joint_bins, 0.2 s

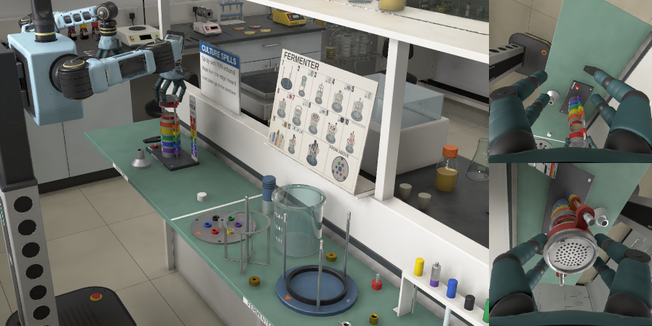R joints 96 -3 -97 59 -73 87 42, 484 77 237, -14 7 -99, -94 -33 10, 59, tips 19 -37 131, 19 38 131, -19 39 131, -19 -37 131. L joints 112 85 -95 127 -78 102 64, 358 326 310, 0 0 -100, 94 35 0, 60, tips 19 38 131, 19 -38 131, -19 -38 131, -19 38 131. Torso joints 758. Base. Camera -364 -1909 925, 46 79 -41, 86 -51 0

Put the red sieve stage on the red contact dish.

120 127 123 126 123 120 126 100 128 128 128 128 128 128 128 128 128 128 128 128 128 128 128 128 128 128 128 138 128 128 128 128 128 128 128 128 128 128 128 128 128 128 128 128
